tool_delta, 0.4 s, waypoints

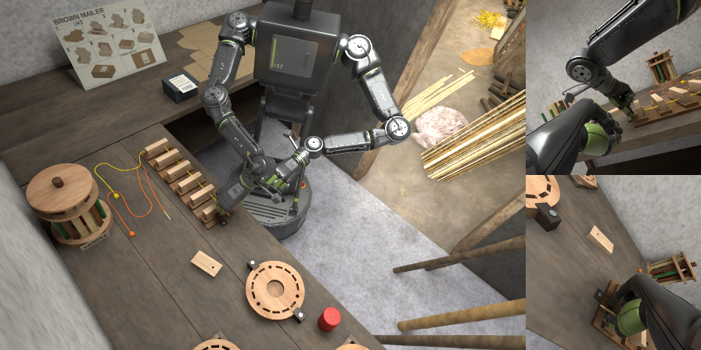R -32 959 616, -19 96 22, -74 0 -67, 6, tips 15 32 124, 16 61 125, 6 43 74, -10 40 66, -22 39 60. L 93 925 699, -57 77 -30, 43 58 69, 0, tips 16 -41 124, 24 -50 125, 6 -50 125, -10 -41 60, -22 -40 55. Base. Camera 1001, 7 77 63, 100 -9 0

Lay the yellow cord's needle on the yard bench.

R502500507500501500501t500500500i499501501m500500500r501500499l501500500 L500500500498500499500t500498499i500502499m500501500l501500499 B500500500
